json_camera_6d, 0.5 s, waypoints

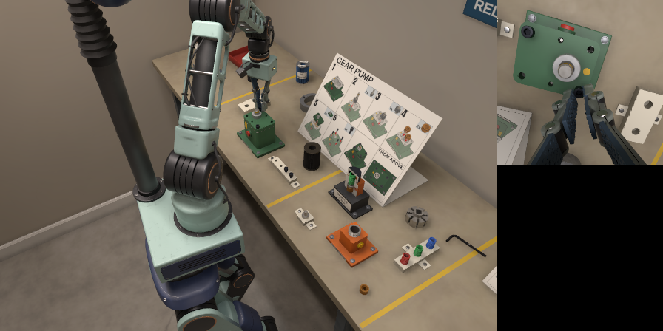R 43 -210 1372, 5 70 71, -87 -32 38, 12. Base. Camera 1805, -6 -70 -71
{"arm": {"position": [0.043, -0.210, 1.372], "rotation": [-0.497, 0.633, -0.593, -0.866, -0.322, 0.383], "gripper": 0.012}, "base": [0.000, 0.000, 0.000]}

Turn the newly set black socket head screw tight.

{"arm": {"position": [0.047, -0.207, 1.369], "rotation": [-0.956, 0.244, -0.165, -0.288, -0.665, 0.689], "gripper": 0.027}, "base": [-0.001, 0.000, 0.000]}
